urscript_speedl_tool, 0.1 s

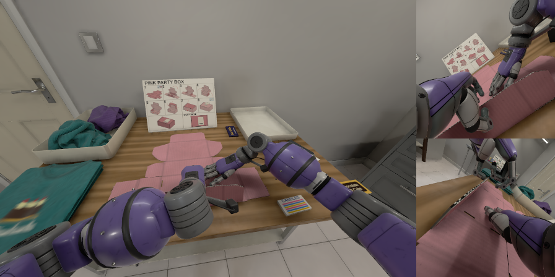R 62 480 358, -7 100 2, -99 -7 -8, 29, tips 56 104 74, 27 142 97, 2 153 102, -17 145 97. L -33 396 271, -2 97 24, 10 24 -97, 17, tips 15 -26 103, 17 -73 108, 6 -44 75, -10 -40 66. Base. Camera 462, 0 59 81, 100 0 0

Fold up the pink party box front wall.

speedl(in_tool([0.000, 0.000, 0.000, 0.00, 0.00, 0.00]), a=5) # right
rq_move(218) # right
set_thumb([0.000, 0.000, 0.000]) # right
set_index([-0.017, -0.008, 0.011]) # right
set_middle([0.000, 0.000, 0.000]) # right
set_ring([0.000, 0.000, 0.000]) # right
speedl(in_tool([-0.023, 0.113, -0.120, -0.05, 0.04, 0.30]), a=5) # left
rq_move(219) # left
set_thumb([0.000, 0.000, 0.000]) # left
set_index([0.000, 0.000, 0.000]) # left
set_middle([0.000, 0.000, 0.000]) # left
set_ring([0.000, 0.000, 0.000]) # left
set_base([0.000, 0.000, 0.00])
